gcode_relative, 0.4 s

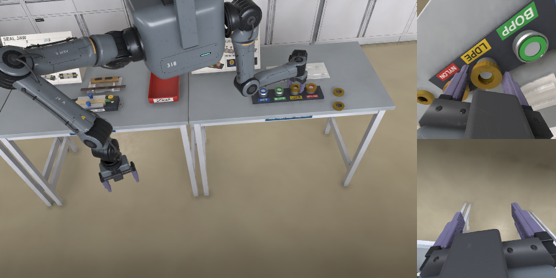R 322 -382 259, 0 0 -100, 0 -100 0, 94. L -43 606 54, -3 8 -100, -91 -40 -1, 67. Base. Camera 1060 -261 1265, -61 19 -77, 37 93 -6

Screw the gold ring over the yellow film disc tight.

T2 G91 G1 X-0.6 Y0.6 Z0.5 A-4.3 B-1.3 C0.1 S66.7
